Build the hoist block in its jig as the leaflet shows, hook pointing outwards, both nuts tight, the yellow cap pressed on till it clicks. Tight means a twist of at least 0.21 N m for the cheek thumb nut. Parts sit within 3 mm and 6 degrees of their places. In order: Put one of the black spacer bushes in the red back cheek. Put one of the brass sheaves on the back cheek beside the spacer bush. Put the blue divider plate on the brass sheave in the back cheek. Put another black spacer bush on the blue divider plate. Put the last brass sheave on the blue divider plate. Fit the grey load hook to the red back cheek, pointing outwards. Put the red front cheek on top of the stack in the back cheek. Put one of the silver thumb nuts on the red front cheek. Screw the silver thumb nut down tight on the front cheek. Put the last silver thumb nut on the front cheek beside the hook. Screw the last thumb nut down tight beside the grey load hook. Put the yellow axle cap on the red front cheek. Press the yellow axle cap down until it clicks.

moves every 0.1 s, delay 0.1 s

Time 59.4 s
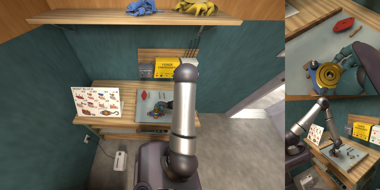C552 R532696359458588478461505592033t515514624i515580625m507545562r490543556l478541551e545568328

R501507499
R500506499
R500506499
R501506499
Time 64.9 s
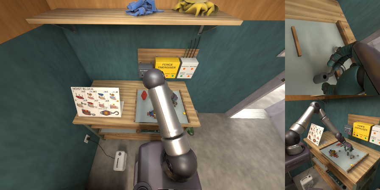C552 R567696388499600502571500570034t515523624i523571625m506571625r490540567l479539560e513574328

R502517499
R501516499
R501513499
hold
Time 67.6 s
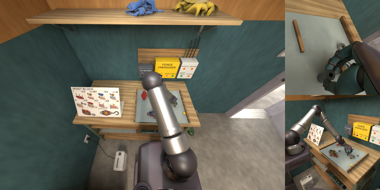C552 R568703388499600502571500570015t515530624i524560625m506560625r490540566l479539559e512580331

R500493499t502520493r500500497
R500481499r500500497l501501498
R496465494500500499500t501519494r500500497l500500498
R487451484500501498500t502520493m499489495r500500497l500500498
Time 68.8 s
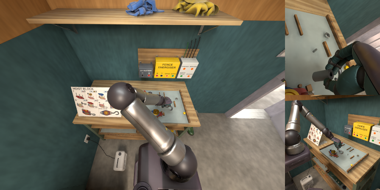C552 R548681363513599499575491566013t515532624i524561625m507559625r490541557l478541552e480569299

R496502493r500502499
hold
Ri496481493m501493496
hold
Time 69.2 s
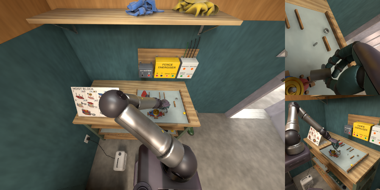C552 R545683359515599499575489565008t514536623i525563626m505553623r490543556l478542551e475572294

R501499499500500499500
R500499499497501495500t505521492i497479492e493508497
R499499500494503490500
R499498500492504486500
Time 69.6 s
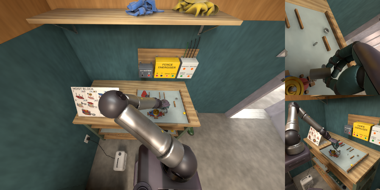C552 R545683359517599498575489565007t515536623i524564626m506553623r490543556l478542551e474573294

R498498500491504485500e485522495
R499498500491504485500
R499498500491504485500
R499498500490504484500i495478491
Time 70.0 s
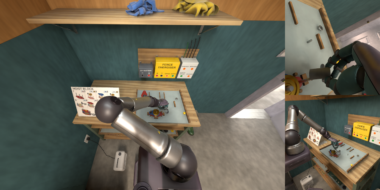C552 R545682359531594487576483563007t515536623i525564626m506552623r490543556l478542551e470579293

R499499500490504484500
R499499500490503485500
R499499500491503486500
R500499499494502490500i497477491m500498499
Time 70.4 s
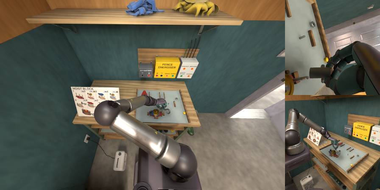C552 R545682358546585476575477562006t516536623i523564626m506550622r490543556l478542551e466587293

Rt506520493i498478492m500499500
R501502499
R501504499
R501506499t507522491i493477491m500497499
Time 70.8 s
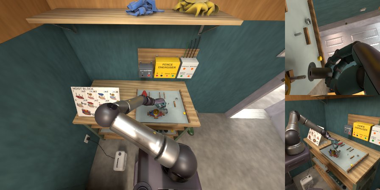C552 R545682358553580471574474562004t514536623i527563626m506547620r490543556l478542551e465591293

R501506499
R501507499
R501507499
R501506499
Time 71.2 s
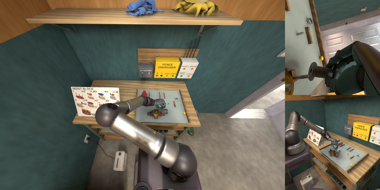C552 R545684358553579471574474562004t514536624i522564626m506546620r490543556l478542551e464593294

R501505499
R501505499
R501506499
R501506499t507523491i498475490m499498499
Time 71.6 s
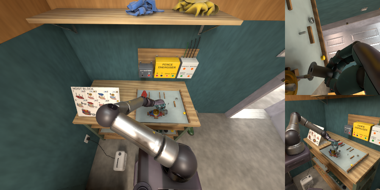C552 R545686358553580471574474562004t515536624i522564626m506545620r490543556l478542551e464595295

R501506499
R501505499
R500506499
R500507499
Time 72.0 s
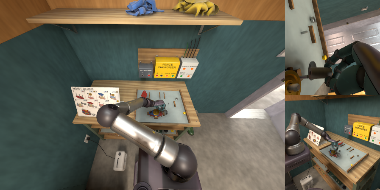C552 R545688358553579471574473562002t515536624i527563626m505545620r490543556l478542551e464596295

R499507499
R499508499499500500500t508521492i492475490
R500507498
R501504498
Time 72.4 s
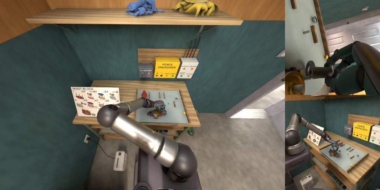C552 R545691358553579471574473562003t515536624i526563627m505545620r490543556l478542551e464598296

hold
hold
Rt502523491i502475490
Rt500523491
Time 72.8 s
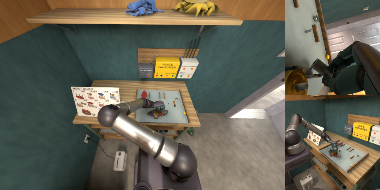C552 R545692358553579470574474562004t520535624i518564626m505544619r490543556l478542551e464599297

hold
R501501499t499522492
R501504498
R501508498
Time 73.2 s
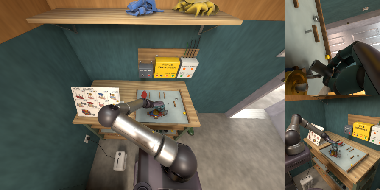C552 R545692358553579470574474562004t518535624i520564627m505544619r490543556l478542551e464599296

R501513497
R501517497t501520492i500476491
R501520497
R501521496t502516494
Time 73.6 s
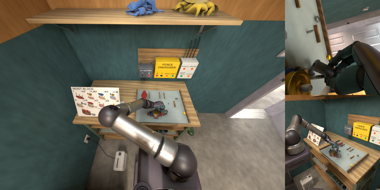C552 R545694359554579471574473562002t516538623i521567627m505544619r490543556l478542551e463602297

R501519498t504515495i497479491
R500515500
R499511500t503516494m500497499
Rt503513495i494489495m501498500
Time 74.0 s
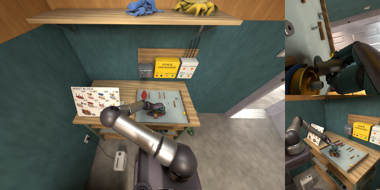C552 R546699358554579470574473562000t515542623i526552623m505546620r490543556l478542551e463606299

R496507500t503508497i494492497m501500501
Rt503504499i496494498m501502502
Rt501505498i499496499m500503502
Rt501503499i499498500m500504503
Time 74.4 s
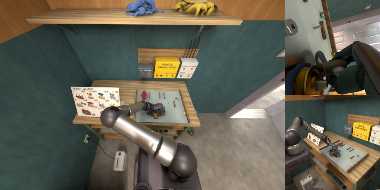C552 R546701358554579470574473562000t515541623i524554624m506547621r490543556l478542551e463607299

Rt500501500i499498500m500504503r500500501
Rt500499500i499498499m501504502r500499502l501499502
Rt500499500i500498499r500499503
Rt501499500m500502500r500499503l501499503
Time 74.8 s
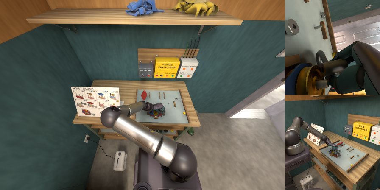C552 R545701358554579470574473562000t515540623i523556625m506550624r490543557l478542551e463607299

R500500499500499500500t501499500m500502501r500499503l500499503
R502499498499498499500t501501500m500501501
R502499498497495497500
R502499498495491496500m500499500
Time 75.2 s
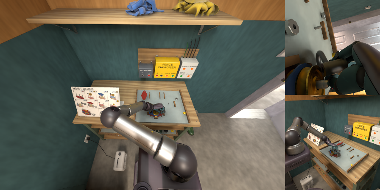C552 R546701358554579470574473562001t515539624i523556625m506553625r490542561l478540555e463607299

R502499497493488495500
R502500497492486495500
R502500498492486494500
R502500498493487495500t500498501i500500501m500504501r500500503l500500502
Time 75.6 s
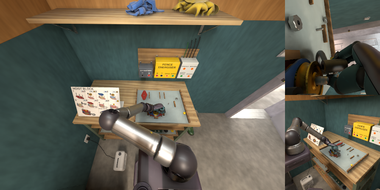C552 R546700358561574471565474572000t515540623i523556625m506552625r490541561l478540555e461609296

R501500498495490496500
Rl500500503
R501501499498497499500m500501500r500500502
Ri501500500
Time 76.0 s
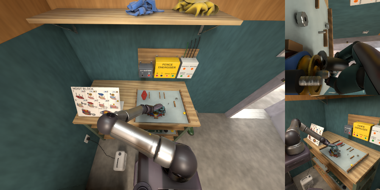C552 R547700358568569474555476580003t515538624i523557626m506556626r490541564l478540557e460611292

hold
Rr500499501l501499501
R501499499i500499499
Rr500499501
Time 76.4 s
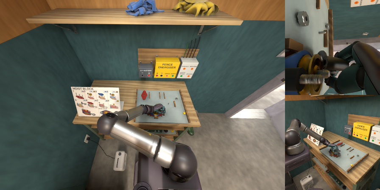C552 R547700358568568474554477581004t515538624i524557626m506556625r490541565l478540559e460611293

Ri500499499
R501500499i500499499
hold
R500499499501498501500t500494500i500506500m500506500
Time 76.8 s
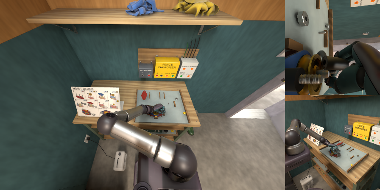C552 R547700358568568474554477581003t515538624i524556625m506556625r490540566l479539560e460611292

R499497499503494502500i500507500
R498495500505490504500i500507500
R497493500506487505500i500504500
R498493500505488505500
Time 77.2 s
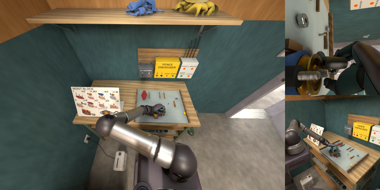C552 R547700358568570479550476583015t515532624i524562625m506561625r490540566l479539560e458612289

R498495499504492504500
R499497499
R500499499501498501500i500498501
hold
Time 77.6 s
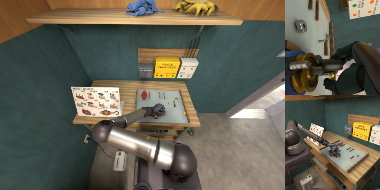C552 R546698358566574489542474587017t515532624i524565625m506562626r490540566l479539560e456613284

Ri500497500
Ri500496500
Ri500496499
Ri500496499
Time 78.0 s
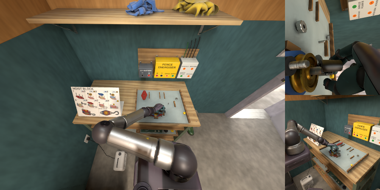C552 R546698359566574490542474587016t515532624i524564626m506562626r490540566l479539560e456613283

Ri500496499
R500499499502497502500t500495500i500501499m500505500
R499497500505492506500i500502499
R498496501506487510500i500502499
